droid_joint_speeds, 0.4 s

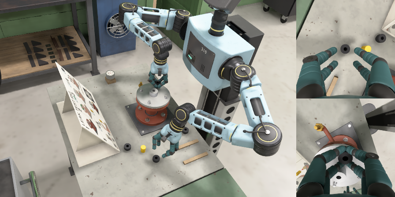R joints 95 34 -90 136 -85 89 129, 281 -62 173, 0 0 -100, -89 46 0, 0, tips 20 -7 129, 19 8 129, -19 7 129, -19 -8 130. L joints 71 74 -91 136 -128 72 5, 408 236 79, 37 0 -93, 40 -90 16, 37, tips 18 26 131, 19 -27 131, -19 -27 131, -19 26 131. Torso joints 748. Base. Camera 817 791 1073, -35 -61 -71, -90 44 6

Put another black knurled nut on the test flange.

[0.02, 0.00, -0.02, 0.00, 0.00, -0.01, 1.13, 1.00, 0.000, 0.000, 0.000, 0.000, 0.000, 0.000, 0.000, 0.000, 0.000, 0.000, 0.000, 0.000, 0.00, 0.00, 0.00, 0.00, 0.00, 0.00, 0.00, 0.67, 0.000, 0.000, 0.000, 0.000, 0.000, 0.000, 0.000, 0.000, 0.000, 0.000, 0.000, 0.000, 0.000, 0.000, 0.000, 0.000]
